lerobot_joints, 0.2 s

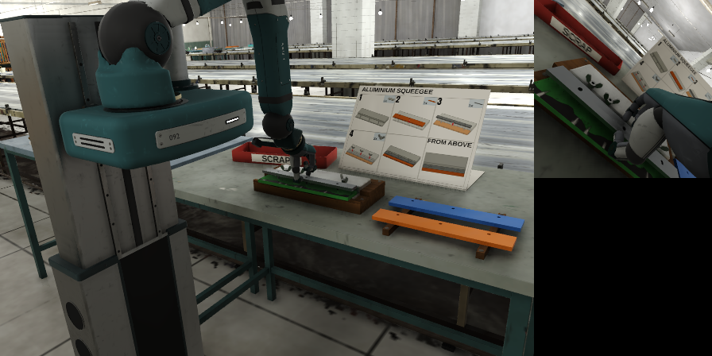R joints -90 60 117 -41 1, 42 509 59, -1 13 -99, 1 99 13, 13, tips 17 27 107, 17 65 108, 6 45 66. Torso joints 831. Base. Camera 657 -434 460, -59 74 -33, 79 61 -6
{"j1.pos": -90.2, "j2.pos": 59.8, "j3.pos": 116.8, "j4.pos": -40.9, "j5.pos": 0.9, "grip.pos": 14, "thumb_x.pos": 17.3, "thumb_y.pos": 26.7, "thumb_z.pos": 107.0, "index_x.pos": 17.3, "index_y.pos": 65.5, "index_z.pos": 108.2, "middle_x.pos": 6.3, "middle_y.pos": 44.6, "middle_z.pos": 65.6, "t1.pos": 830.9, "forward.pos": 0.0, "left.pos": 0.0, "turn_left.pos": 0.0}

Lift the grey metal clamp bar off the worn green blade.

{"j1.pos": -90.2, "j2.pos": 57.0, "j3.pos": 118.5, "j4.pos": -39.7, "j5.pos": 0.9, "grip.pos": 0, "thumb_x.pos": 17.3, "thumb_y.pos": 35.8, "thumb_z.pos": 102.8, "index_x.pos": 19.3, "index_y.pos": 54.6, "index_z.pos": 103.2, "middle_x.pos": 6.4, "middle_y.pos": 44.8, "middle_z.pos": 64.8, "t1.pos": 831.0, "forward.pos": 0.1, "left.pos": 0.0, "turn_left.pos": 0.0}
